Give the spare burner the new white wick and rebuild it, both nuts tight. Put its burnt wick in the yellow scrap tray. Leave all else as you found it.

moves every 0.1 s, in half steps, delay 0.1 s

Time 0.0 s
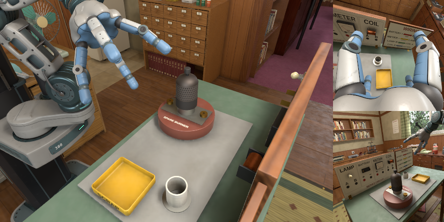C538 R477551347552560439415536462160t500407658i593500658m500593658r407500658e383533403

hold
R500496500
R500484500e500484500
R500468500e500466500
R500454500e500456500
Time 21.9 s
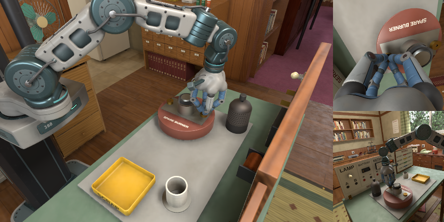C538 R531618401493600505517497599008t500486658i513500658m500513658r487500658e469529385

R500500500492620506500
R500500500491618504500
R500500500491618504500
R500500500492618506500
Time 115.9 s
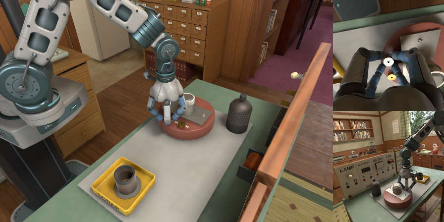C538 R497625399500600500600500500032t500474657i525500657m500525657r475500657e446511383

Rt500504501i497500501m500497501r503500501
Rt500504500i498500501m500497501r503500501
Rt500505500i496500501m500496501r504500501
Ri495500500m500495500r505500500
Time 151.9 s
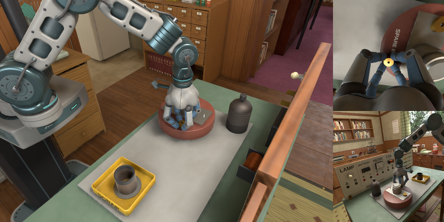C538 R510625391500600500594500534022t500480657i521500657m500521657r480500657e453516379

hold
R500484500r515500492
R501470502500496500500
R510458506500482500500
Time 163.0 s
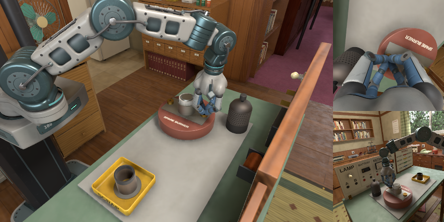C538 R531619401494600505445492583003t500489655i512500656m500511656r489500655e468533383

R498518501491616509500t500507497i487500493m500486493r512500494
R497518499491622509500i486500493m500486493r513500494
R496518500491622509500
R496518500494622510500m500486493e507500505
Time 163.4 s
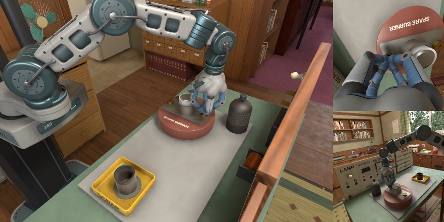C538 R531619401494600505517496598001t500490655i511500655m500510655r490500655e469530385

R496518500494622510500e506502504
R496518500494622510500
R496520502492622511500
R496520502492620511500r513500493
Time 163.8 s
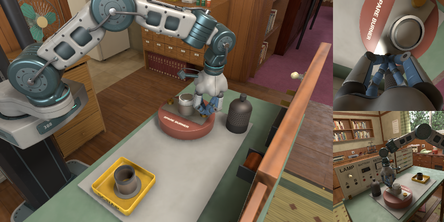C538 R531619401494600505587502549001t500490655i511500656m500509655r490500655e469528387

R494520501493620508500
R494520501493622508500
R494520501494622510500
R495520503494622510500
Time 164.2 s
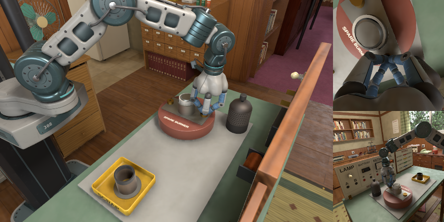C538 R532619401495600505593507464000t500490655i511500656m500509655r490500655e470526389

R495520503494622510500t500501500i495500498m500495498r505500498
R495520503494622510500t500498501i500500499m500499500r501500500
R495520503494620510500i500500499m500499500r501500500
R495520503494620510500i499500499m500500501r500500499
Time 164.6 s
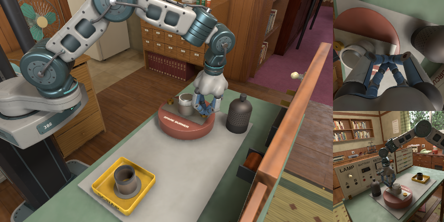C538 R532619401494600505530506405002t500488656i512500656m500509655r489500656e470525392

R496520504494622510500t500503498i492500496m500494497r506500496
R496520504493622508500t500507497i486500493m500488494r513500493
R496520506491620509500t500507496i486500492m500487493r514500492
R497518504493612508500r513500493
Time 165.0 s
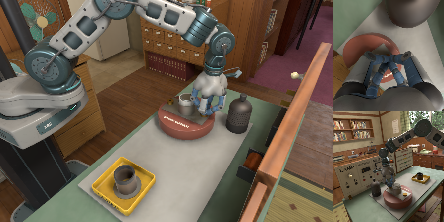C538 R531620401494600505446501416001t500489655i511500655m500509655r489500655e470524395

R496518502496572506500i486500493r514500493
R497518504499530503500
Rt500506498
hold
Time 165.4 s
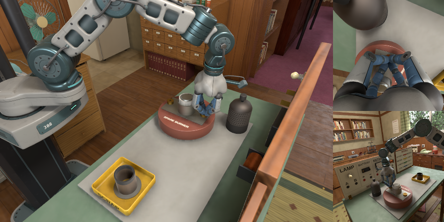C538 R531620401494600505411497455000t500490654i511500656m500509655r489500655e470524397

R497516504
R497504504
R497494504502492504500
R497492504503452501500m500487493
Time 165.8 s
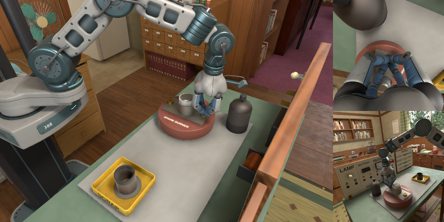C538 R531619401494600505411497455000t500490655i512500656m500509655r489500656e470524397

R499494503507408496500
R498498501508386494500e499500480
R499500498508382494500
R499500498508382494500
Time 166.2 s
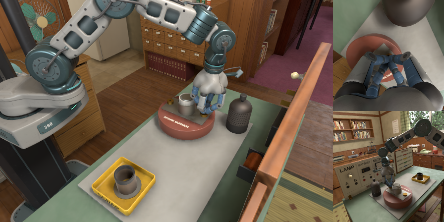C538 R531619401493600505458501409000t500490655i511500656m500509655r489500656e470524395

R500500500509380496500
R500500500509380496500
R499500498510382493500t500504498i490500494m500491495r510500495
R500500500510382493500t500498501i499500499m500499500r501500499
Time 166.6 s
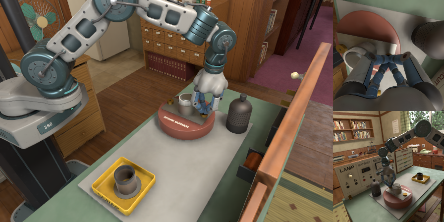C538 R531618401493600505544508410000t500490655i511500656m500509655r489500656e470525392

R500500500508382494500m500499500
R500502500508382494500m500499499
R500502500508380494500m500499499
R500500500508380494500t500502499i495500498m500496498r505500498
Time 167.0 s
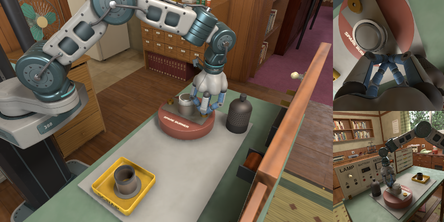C538 R531619401493600505597508477003t500488656i513500657m500510656r487500656e469526389

R500498500508382494500t500506497i489500494m500490494r511500494
R500500500508382494500e499516485
R500500500508380494500t500499500i498500499m500499500r502500499
R499500498508380494500i499500499
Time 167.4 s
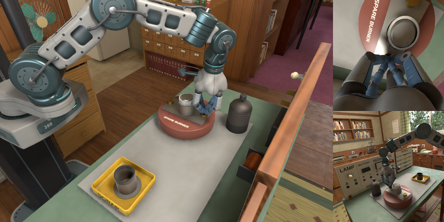C538 R531618401493600505579502561001t500490655i512500656m500509655r489500656e469528387

R500500500508382494500r501500499
R500500500508382494500m500499499r502500499
R500500500508382494500t500502500i495500498m500496498r505500498
R498502501508382494500t500506497i489500494m500490494r511500494
